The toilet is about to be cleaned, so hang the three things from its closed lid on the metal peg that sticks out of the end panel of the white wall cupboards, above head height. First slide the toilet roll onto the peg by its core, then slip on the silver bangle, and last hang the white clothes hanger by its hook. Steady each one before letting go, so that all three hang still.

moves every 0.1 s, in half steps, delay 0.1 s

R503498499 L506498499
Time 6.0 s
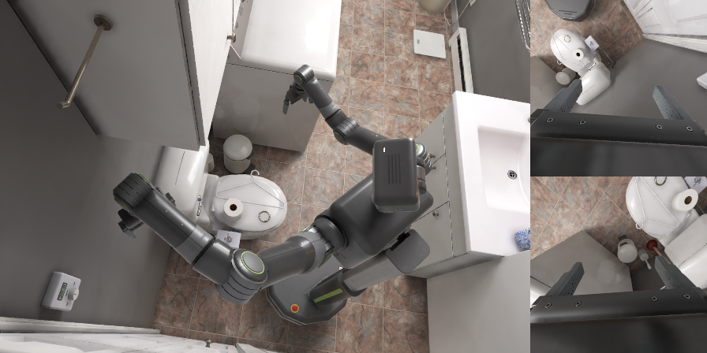C566 R567844491500600500421500439110e616814443 L447741320500600500421500439110e506699278

L504498498
L501502498499498504500
L496508499498498506500
L487514498498498510500
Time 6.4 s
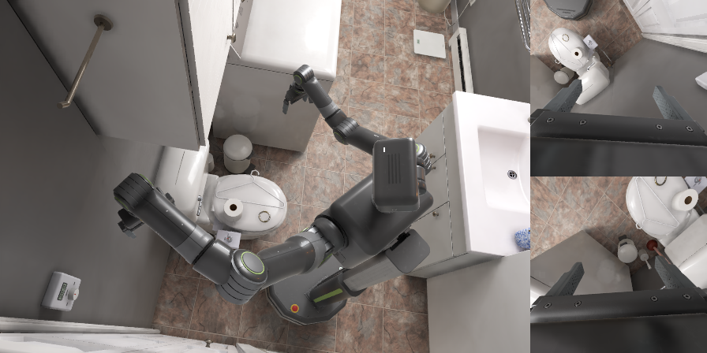C566 R566844491500600500421500439110e615814443 L446742321498600499422498438110e506699278

L480520498495496514500
L474526499496494519500
L467530502496494524500
L464532507498496528500
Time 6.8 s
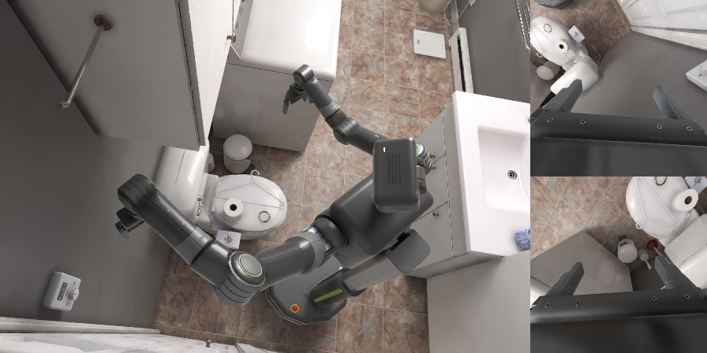C566 R566844491500600500421500439110e615814443 L440747321487599496425487436110e505701277

L460532511498500530500
L457530519500502534500
L458530529505506538500
L462528541510512538500
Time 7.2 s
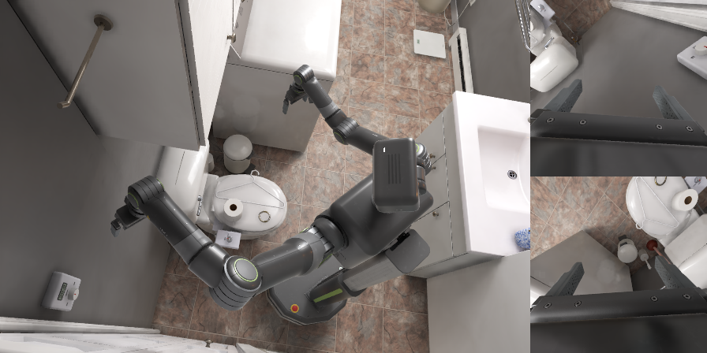C566 R566844491500600500421500439110e615814443 L429755324463593496430469436110e504703276

L468526556514516539500
L483522573520524541500
L501518590527532538500
L522512605532538532500
